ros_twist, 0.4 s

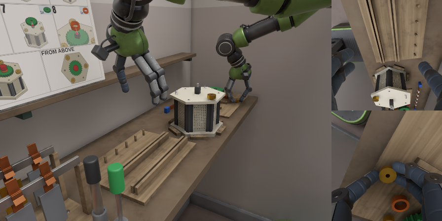R 441 -170 27, 2 2 -100, 78 63 3, 20, tips 0 -19 146, 12 17 147, -12 19 147. L 475 402 202, -3 -21 -98, 99 -14 0, 99, tips 0 59 146, 12 -58 147, -12 -57 147. Base. Camera 134 777 351, 55 -75 -36, -81 -58 -3

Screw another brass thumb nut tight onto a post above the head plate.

right_twist: {linear: {x: 0.003, y: 0.004, z: 0.027}, angular: {x: 0.00, y: 0.00, z: 0.12}}
right_gripper: {position: 0.003}
right_thumb: {thumb_x: 0.000, thumb_y: 0.015, thumb_z: -0.007}
right_index: {index_x: 0.000, index_y: -0.003, index_z: -0.004}
right_middle: {middle_x: 0.000, middle_y: -0.015, middle_z: -0.004}
left_twist: {linear: {x: 0.000, y: 0.000, z: 0.000}, angular: {x: 0.00, y: 0.00, z: 0.00}}
left_gripper: {position: 0.100}
left_thumb: {thumb_x: 0.000, thumb_y: 0.000, thumb_z: 0.000}
left_index: {index_x: 0.000, index_y: 0.000, index_z: 0.000}
left_middle: {middle_x: 0.000, middle_y: 0.000, middle_z: 0.000}
cmd_vel: {linear: {x: 0.000, y: 0.000}, angular: {z: 0.000}}
